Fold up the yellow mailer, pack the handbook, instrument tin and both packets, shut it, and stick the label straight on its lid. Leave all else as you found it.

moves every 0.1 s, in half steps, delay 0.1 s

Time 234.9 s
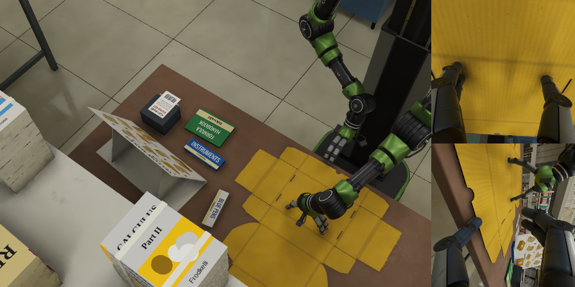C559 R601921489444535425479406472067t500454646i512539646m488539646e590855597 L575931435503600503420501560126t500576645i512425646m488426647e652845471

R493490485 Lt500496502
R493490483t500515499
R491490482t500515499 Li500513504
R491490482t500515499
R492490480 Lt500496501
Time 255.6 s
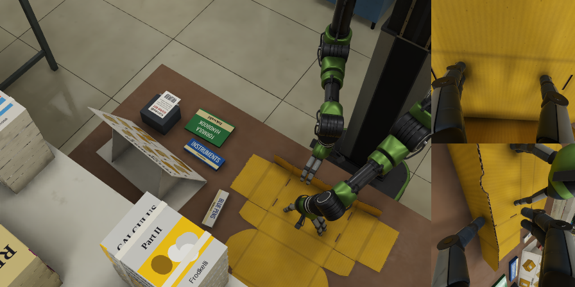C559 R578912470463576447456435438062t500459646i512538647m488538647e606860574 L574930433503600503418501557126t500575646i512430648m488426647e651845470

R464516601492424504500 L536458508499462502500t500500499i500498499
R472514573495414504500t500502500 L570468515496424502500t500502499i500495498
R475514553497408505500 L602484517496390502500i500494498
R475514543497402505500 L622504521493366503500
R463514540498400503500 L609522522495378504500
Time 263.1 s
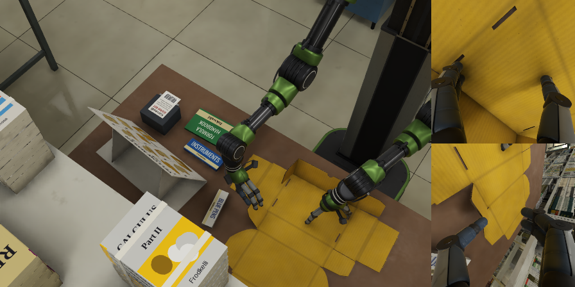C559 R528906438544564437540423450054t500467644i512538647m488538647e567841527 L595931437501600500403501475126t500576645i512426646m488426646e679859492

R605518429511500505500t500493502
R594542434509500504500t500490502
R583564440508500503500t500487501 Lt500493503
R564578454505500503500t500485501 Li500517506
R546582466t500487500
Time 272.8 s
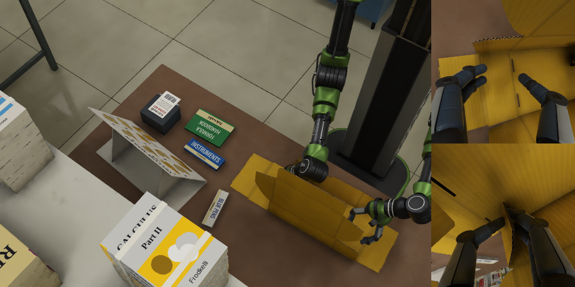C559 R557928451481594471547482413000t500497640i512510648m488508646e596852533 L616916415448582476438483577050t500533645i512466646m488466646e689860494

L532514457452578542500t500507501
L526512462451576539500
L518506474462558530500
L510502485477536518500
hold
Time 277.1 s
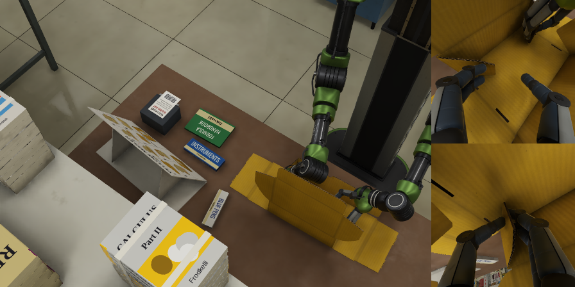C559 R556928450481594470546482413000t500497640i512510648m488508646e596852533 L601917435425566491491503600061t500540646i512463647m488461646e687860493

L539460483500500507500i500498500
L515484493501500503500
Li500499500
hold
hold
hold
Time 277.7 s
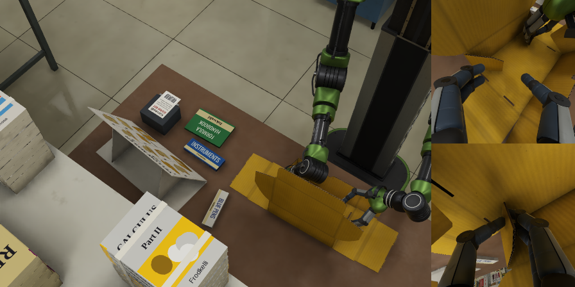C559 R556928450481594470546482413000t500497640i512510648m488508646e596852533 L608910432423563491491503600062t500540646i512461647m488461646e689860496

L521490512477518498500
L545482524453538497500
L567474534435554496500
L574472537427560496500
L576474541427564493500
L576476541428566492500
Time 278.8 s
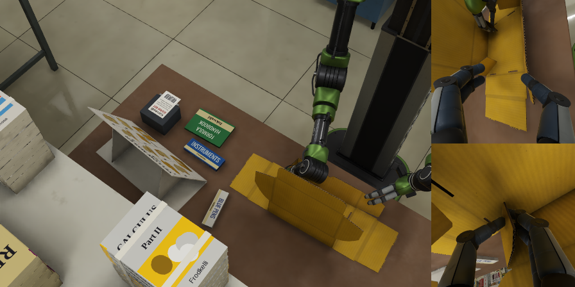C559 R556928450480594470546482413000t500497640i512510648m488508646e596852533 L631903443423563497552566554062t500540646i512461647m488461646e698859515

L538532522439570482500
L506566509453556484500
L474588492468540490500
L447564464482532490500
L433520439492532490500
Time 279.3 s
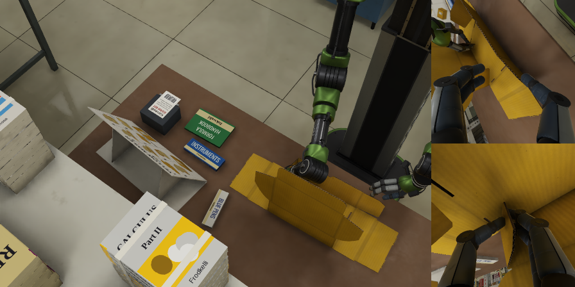C559 R556928450480593470546482413000t500497640i512510648m488508646e596852533 L637911447430571504571570501062t500540646i512461647m488461646e702858521

L417480433496534488500
L407466445496536488500
L394468473496538488500
L389474499496538488500
L392482530498538492500t500498500
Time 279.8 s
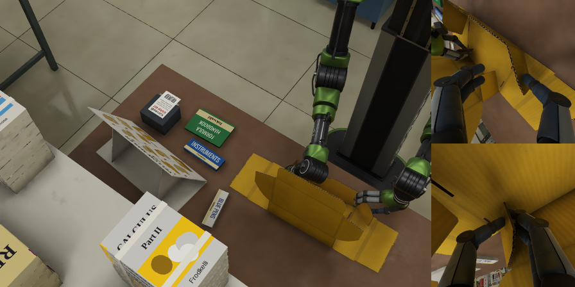C559 R556928450480594471546482413000t500497640i512510648m488508646e596852533 L622911437438576516574564480063t500542646i512461647m488461646e692860502

L400492553498538496500
L418504577498538499500
L435514591500536500500t500497500
L458520595500530500500
L480524593502522501500
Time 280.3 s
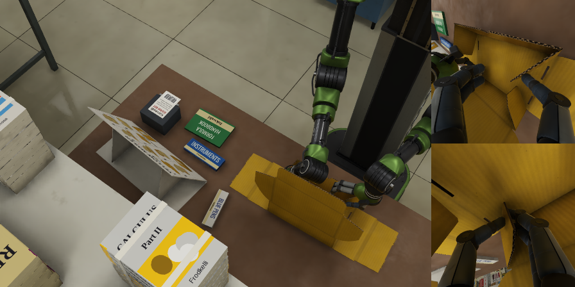C559 R556928450481594471546482413000t500497640i512510648m488508646e596852533 L603910447447579530569561461062t500541646i512461647m488461646e684860495

L497524578
L504520554
L502500497500498500500
L498478443500492500500
L508456404500482500500t500500499
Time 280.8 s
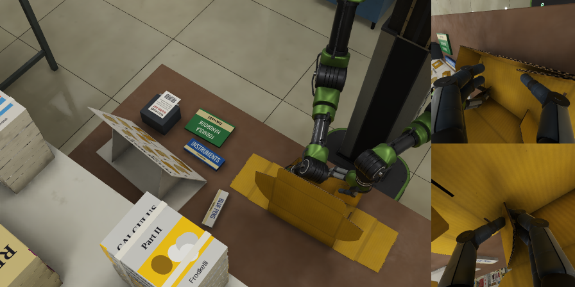C559 R556928450481594470546482413000t500497640i512510648m488508646e596852533 L602914460450579535565561455060t500539646i512461647m488461646e688860499

L525440393500472500500t500501499
L551416402500466500500t500501500
L567402417500464500500
L556420447500474500500t500501501
L534452472
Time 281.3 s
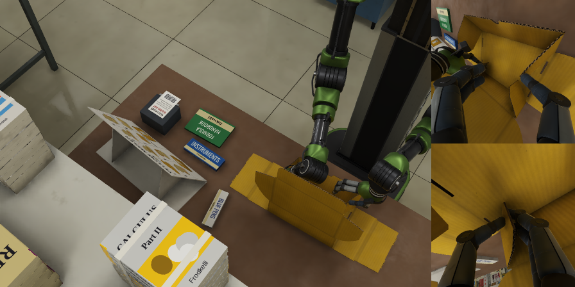C559 R556928450481594471546482413000t500497640i512510648m488508646e596852533 L607901441444579526571562466061t500540645i512461647m488461646e685860494

hold
hold
hold
hold
hold
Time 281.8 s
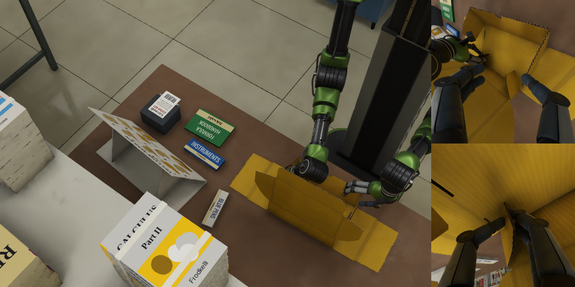C559 R556928450481594470546482413000t500497640i512510648m488508646e596852533 L612895438443579523573562471062t500540646i512461647m488461646e685860494

L514506539500474500500
L528514575502450501500
L539528609503430502500
L534540616503426507500
L516562606500432510500
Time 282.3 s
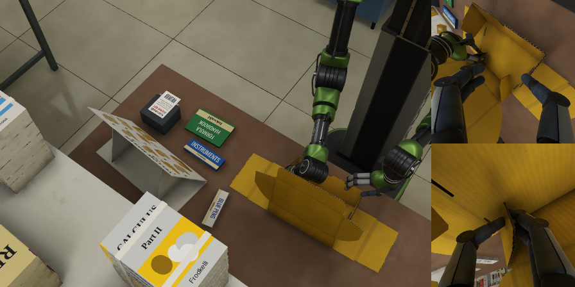C559 R556928450481594470546482413000t500497640i512510648m488508646e596852533 L616898448438578508578562491062t500540646i512461647m488461646e693860503

L495582589499444512500
L467596562499462509500
L448594537
L447560507500490500500
L453518484
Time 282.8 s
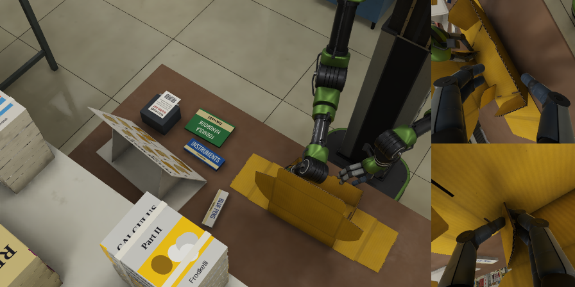C559 R556928450480594470546482413000t500497640i512510648m488508646e596852533 L612914462435575487573566514062t500540646i512461647m488461646e709858513

L461488465501498496500
L463476455502500494500
L466480457502500494500
L473486465
L483492476t500499499
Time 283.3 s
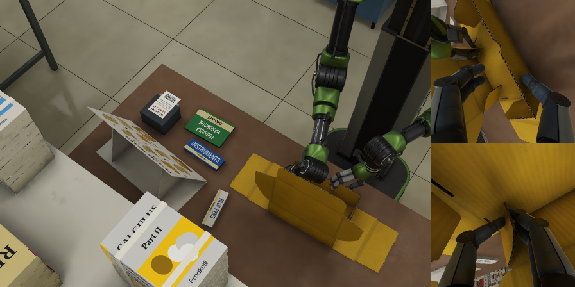C559 R556928450481594470546482413000t500497640i512510648m488508646e596852533 L605912456437577487575564515063t500541646i512461647m488461646e700860507

L489496488t500498499
L501500503
L511504520
L522512535499500504500t500497500
L528520544t500498500
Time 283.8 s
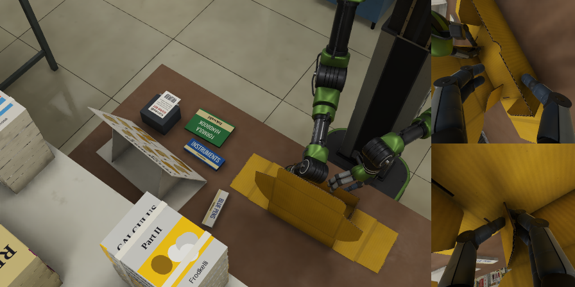C559 R556928450481594470546482413000t500497640i512510648m488508646e596852533 L604912455438577487575564516062t500540645i512461647m488461646e698860505

L524518536499500504500t500499500
Lt500501500
hold
hold
hold
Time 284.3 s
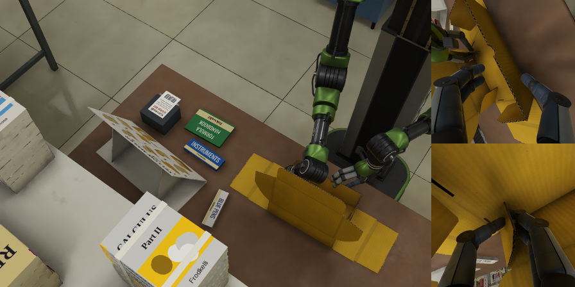C559 R556928450481594470546482413000t500497640i512510648m488508646e596852533 L608914460436575487574566515062t500540645i512461647m488461646e704859509

hold
L500500500
hold
L502500501
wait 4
L539488476510508500500t500492500i500508500m500508500
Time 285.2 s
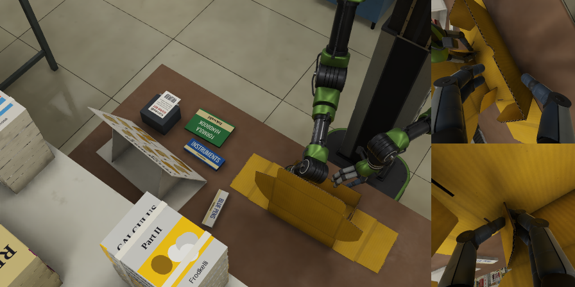C559 R556928450481594470546482413000t500497640i512510648m488508646e596852533 L608914461436575487574566515062t500540645i512461647m488461646e705859509

L577476451520514499500t500488500i500512500m500512500
L606468420523522499500t500488500i500512500m500512500
L609468403520530502500t500488500i500512500m500512500
L599472386512536504500t500497500i500503500m500502500
L588480373505542506500t500487496i500511497m500511497
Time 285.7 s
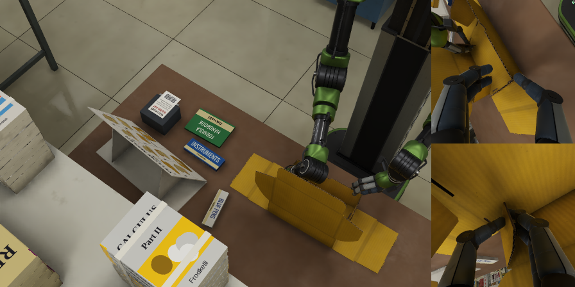C559 R556928450480593470546482413000t500497640i512510648m488508646e596852533 L624910449435576504575564513033t500525645i512475647m488475647e701859512

L576486363498548506500t500496500i500505500m500505500
L565494353493552507500t500497501
L556502349488554506500t500497500i500503500m500503500
L548514346487556508500t500484494i500514495m500513496
L540532350488556511500t500501500i500499500m500500501
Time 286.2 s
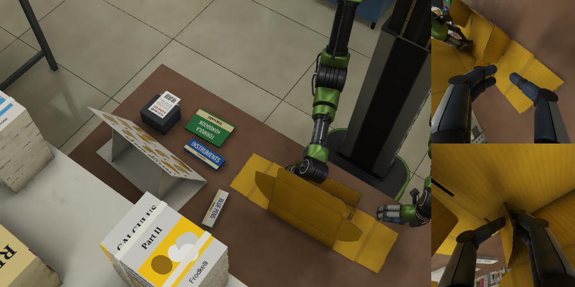C559 R556928450481594470546482413000t500497640i512510648m488508646e596852533 L637908422435572525572569487018t500518644i512482646m488482646e690860495

L533554360490552515500t500505502i500496501
L522586394495540521500m500494502
L512610430503528524500i500497501
L504592466505514521500
L499556487
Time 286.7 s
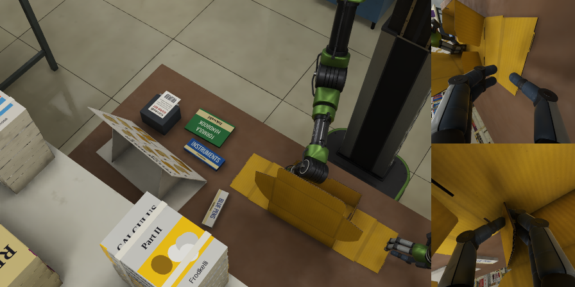C559 R556928450480594471546482413000t500497640i512510648m488508646e596852533 L643922400436564543554577466020t500519645i512481646m488481647e685853467

hold
hold
L497502501
hold
hold
L496510499
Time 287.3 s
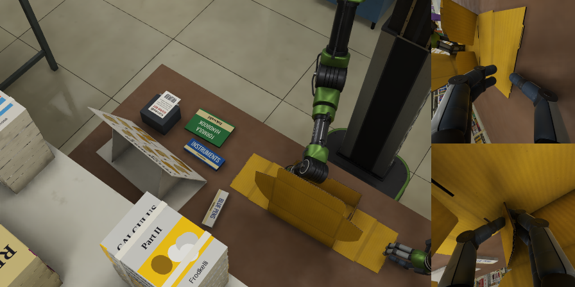C559 R556928450480594470546482413000t500497640i512510648m488508646e596852533 L643927399434561544551579466021t500519645i512481646m488481647e685850461

L493516500498502499500
L491516503
L485510507
L483506510500500500500t500502501
L484502513t500504501
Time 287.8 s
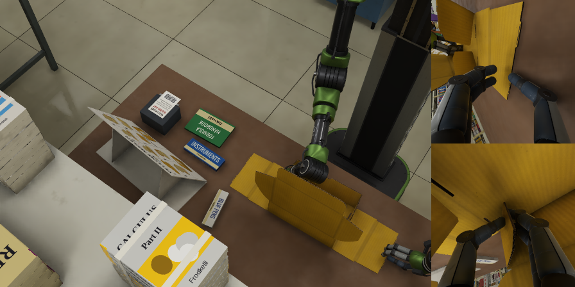C559 R556928450480594471546482413000t500497640i512510648m488508646e596852533 L642929399435562544551579465019t500517644i512481646m488481647e684850460

L488494511t500505502
L488486511t500505502
L488480511t500504502
L488476511
L486468513
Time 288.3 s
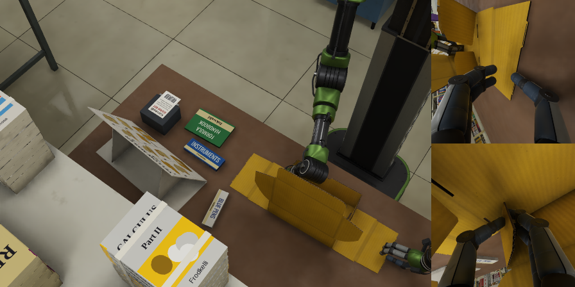C559 R556928450480594471546482413000t500497640i512510648m488508646e596852533 L640927400435562543552578465025t500524646i512481646m488481647e684851462

L484462513t500495499
L479458517502500504500t500493499
L473456518504500505500t500491498
L470458523506500509500t500489498
L470466523508500510500t500488497
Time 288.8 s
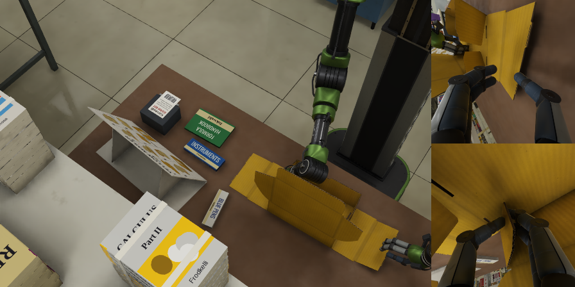C559 R556928450480594471546483413000t500497640i512510648m488508646e596852533 L639920401435562543552578465029t500528647i512481646m488481647e684852465

L483490515504502505500t500489498
R505520506 L503516502499502497500t500492499
R504516505506498495500 L525542495492500487500t500498500
R502510501 L539556496486500478500t500501501
R501504498509500494500 L541558507484500474500t500503502
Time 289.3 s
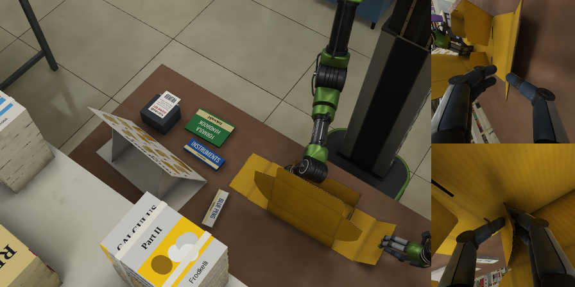C559 R556928450480594471546483413000t500497640i512510648m488508646e596852533 L638918401435563543552578465015t500513643i512481646m488481647e684853466

R499500497 L536552511484500474500t500504502
R499500497506500495500 L524534511486500481500t500505501
L513518506
hold
hold
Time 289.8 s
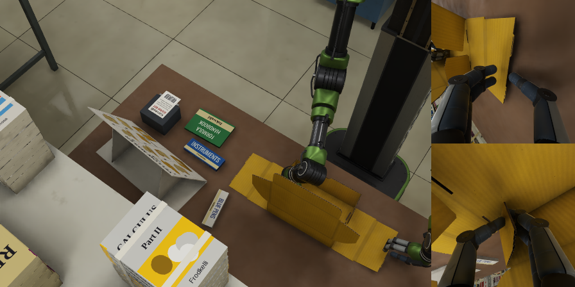C559 R556926449483595474546484412000t500497640i512510648m488508646e595851530 L644927402445575537562566458021t500519645i512481646m488481647e684855471

hold
hold
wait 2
L498498503
hold
hold
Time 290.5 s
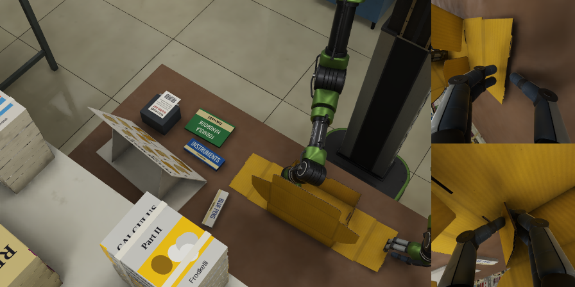C559 R556926449483595474545484412000t500497640i512510648m488507646e595851530 L645928402445576536563566458021t500520645i512481646m488481647e685855471

hold
hold
L494506505499500497500
L486512510
L476514517498500496500
L471506521498500499500
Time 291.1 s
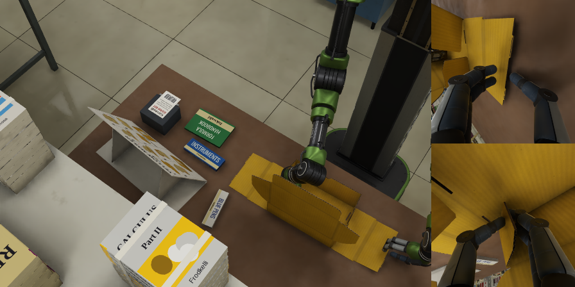C559 R556926449483595474545484412000t500497640i512510648m488507646e595851530 L644928403446576536563565458021t500520645i512481646m488481647e684855472

L475492519502500504500
L481478516508500510500t500502501
L485462511511500515500
L488450511514500519500
L481444514515500525500
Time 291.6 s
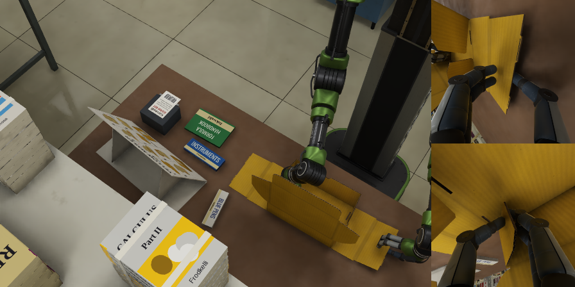C559 R556926449483595474545484412000t500497640i512510648m488507646e595851530 L639926406444574538561568459022t500521646i512481646m488481647e684855473

L475438519517500529500
L466426525522500532500
L461412529523500533500
L453406533524500536500t500498499
L444408539522500535500
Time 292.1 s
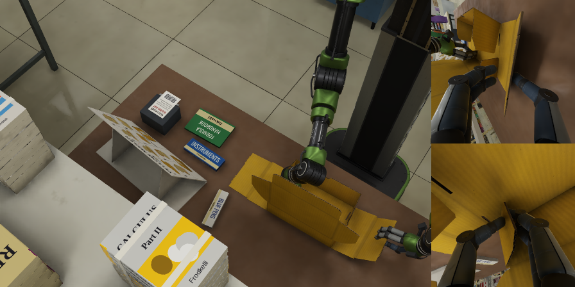C559 R556926449483595474545484412000t500497640i512510648m488507646e595851530 L634913410432557546547582469023t500522646i512481646m488481647e685855473

L434418547524500536500
L426430551524502536500t500498500
L420444556524502536500t500498500
L415458560525500534500
L412474561523500533500t500498499
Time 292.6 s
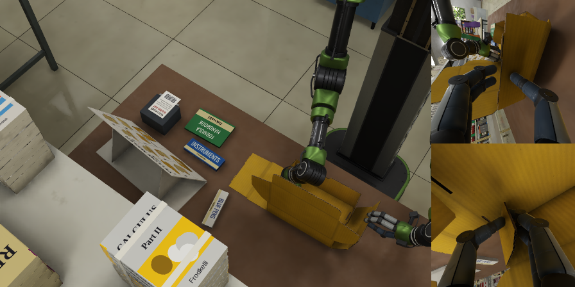C559 R556926449483595474545484412000t500497640i512510648m488507646e595851530 L621897418421532553526595482022t500521646i512481646m488481647e684856475

L420490556522500532500
L448518537516500523500
L480548515
L511574495t500500501
L525588485t500501501
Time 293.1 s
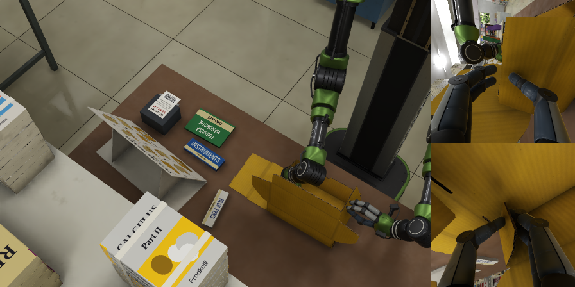C559 R556926449483595474545484412000t500497640i512510648m488507646e595851530 L608896427418509556508600495019t500518644i512481646m488481647e682856476

L525584485497500498500t500502501
L515570493491500489500t500503501
L498540503476500464500t500505502
L486516513461500441500t500506502
R503510507500500500500 L484500513457500436500t500504501
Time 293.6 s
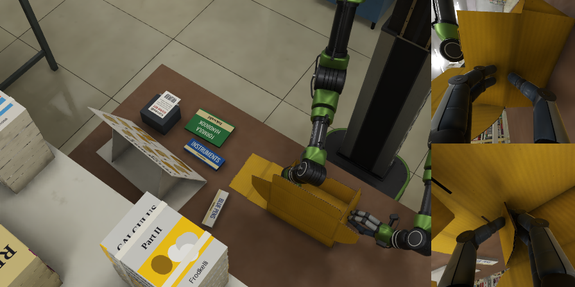C559 R556926449483595474545484412000t500497640i512511648m488507646e595851530 L611911425418515555512599492020t500518645i512481646m488481647e682855472

L485498511459498443500
R503512507499498502500 L489502509469498454500t500500499
R503512507497498501500 L489508509475498463500t500499499m500502500
R503514507496498502500 L490510508480500469500
R504514508 L493512507482500473500t500499500i500502500m500504499
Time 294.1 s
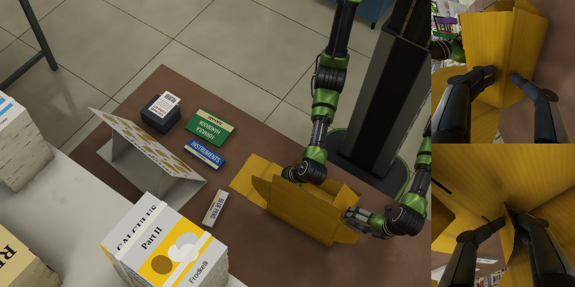C559 R556926449481594472546483413000t500497640i512510648m488507646e595851531 L609912426431555546546583469025t500521645i512479647m488478647e681857481

R504514508499500502500 L493512507484500474500i500503500m500505499
R504512505 L493512507482500473500i500504500m500506499
L494516505484500477500
L495518504i500505499m500506498
L498514503492500490500m500506498
